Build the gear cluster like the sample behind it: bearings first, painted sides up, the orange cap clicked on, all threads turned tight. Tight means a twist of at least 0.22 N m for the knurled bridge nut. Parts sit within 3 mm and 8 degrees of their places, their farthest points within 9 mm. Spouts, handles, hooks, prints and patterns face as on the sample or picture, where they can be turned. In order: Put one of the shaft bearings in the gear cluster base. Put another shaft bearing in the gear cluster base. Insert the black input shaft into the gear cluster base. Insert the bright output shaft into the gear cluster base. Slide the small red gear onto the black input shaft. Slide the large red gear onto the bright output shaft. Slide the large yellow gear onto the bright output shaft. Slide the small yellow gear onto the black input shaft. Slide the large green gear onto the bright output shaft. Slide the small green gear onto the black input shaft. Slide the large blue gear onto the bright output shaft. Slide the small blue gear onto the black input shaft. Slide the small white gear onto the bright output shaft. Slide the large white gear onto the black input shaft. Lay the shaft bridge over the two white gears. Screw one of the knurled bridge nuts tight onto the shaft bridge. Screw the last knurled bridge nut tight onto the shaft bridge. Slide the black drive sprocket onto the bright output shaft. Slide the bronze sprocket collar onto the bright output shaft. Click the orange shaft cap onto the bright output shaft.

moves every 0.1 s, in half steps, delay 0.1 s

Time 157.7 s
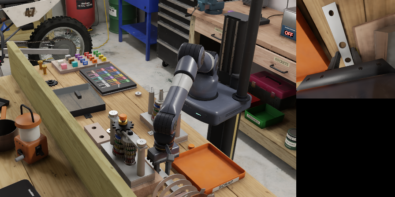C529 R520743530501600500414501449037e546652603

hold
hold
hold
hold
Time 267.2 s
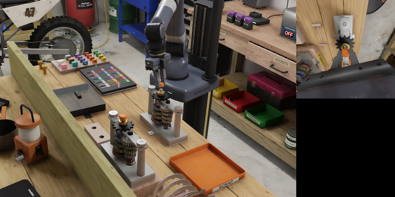C529 R519692614515598487569499572024e532608699

hold
R499508502
R499516502
R502514501
R503506499
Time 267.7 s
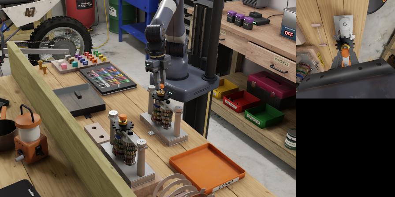C529 R519694614515598487569499572024e531608698

R503502497504500506500
R503500499510500511500
R502500501515500515500
R500500500516500518500
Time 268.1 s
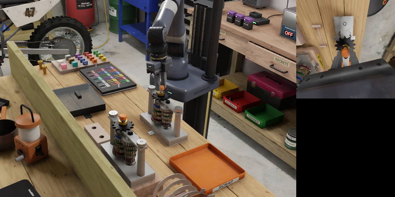C529 R519695613509599492569499572024e533610695

R499502502511500514500
R498504505506500507500
R498512505
R498520504
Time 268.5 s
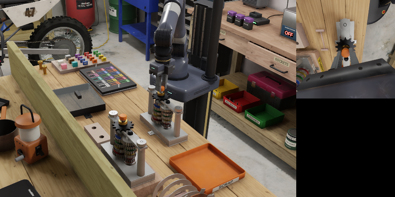C529 R519696614501600500569500572024e533611692

R499524502
R498532504
hold
R498532504
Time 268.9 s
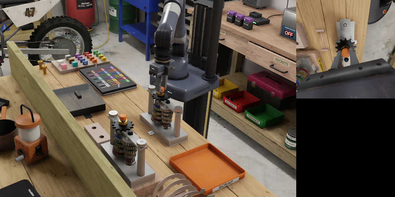C529 R519697614501600499569501572024e533611692

hold
R498528504
R498520504
R498510504
R499502502
R499498502
